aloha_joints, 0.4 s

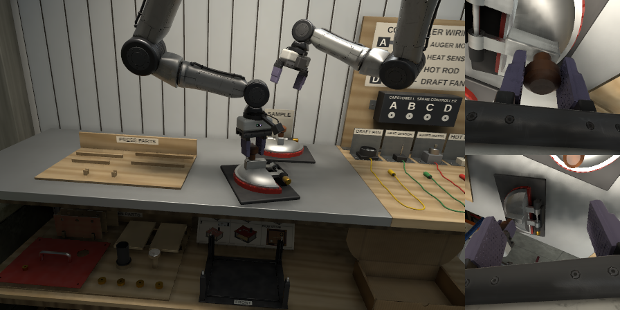R joints 25 18 -52 111 42 -98 36, 375 -18 290, -5 26 -96, 43 -87 -25, 94. L joints 19 33 -96 113 16 -78 -63, 141 99 113, 0 -1 -100, -43 90 -1, 37. Torso joints 777. Base. Camera -750 158 433, 94 0 -35, 2 -100 5
[0.324, 0.581, -1.669, 1.969, 0.275, -1.365, -1.098, 0.39, 0.428, 0.311, -0.906, 1.932, 0.735, -1.713, 0.625, 1.00, 0.777, 0.000, 0.000, 0.000]

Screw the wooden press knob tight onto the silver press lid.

[0.588, 0.519, -1.993, 1.970, 0.355, -1.291, -1.845, 0.33, 0.428, 0.311, -0.905, 1.931, 0.735, -1.712, 0.624, 1.00, 0.777, 0.000, 0.000, 0.000]
